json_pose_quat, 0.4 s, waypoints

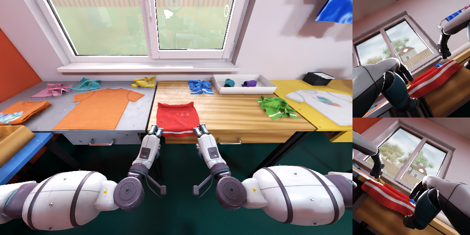R 620 -102 767, 80 15 -58, 57 10 82, 57, tips 22 19 153, 30 96 155, 6 97 155. L 620 84 763, 81 -12 -57, -57 10 -82, 56, tips 22 -19 153, 30 -96 154, 6 -96 154. Base. Head 0 42. Camera 265 0 1221, 74 0 -67, 0 -100 0
{"right": {"position": [0.620, -0.102, 0.767], "rotation": [0.295, 0.570, 0.680, 0.354], "gripper": 0.057, "thumb": [0.022, 0.019, 0.153], "index": [0.030, 0.096, 0.155], "middle": [0.006, 0.097, 0.155]}, "left": {"position": [0.620, 0.084, 0.763], "rotation": [0.303, -0.574, 0.677, -0.348], "gripper": 0.056, "thumb": [0.022, -0.019, 0.153], "index": [0.030, -0.096, 0.154], "middle": [0.006, -0.096, 0.154]}, "base": [0.000, 0.000, 0.000], "head": [0.001, 0.732]}

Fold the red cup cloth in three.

{"right": {"position": [0.626, -0.102, 0.767], "rotation": [0.286, 0.575, 0.684, 0.346], "gripper": 0.065, "thumb": [0.022, 0.014, 0.153], "index": [0.030, 0.101, 0.155], "middle": [0.006, 0.102, 0.155]}, "left": {"position": [0.624, 0.086, 0.765], "rotation": [0.296, -0.577, 0.682, -0.337], "gripper": 0.065, "thumb": [0.022, -0.014, 0.153], "index": [0.030, -0.101, 0.154], "middle": [0.006, -0.101, 0.154]}, "head": [-0.005, 0.735]}
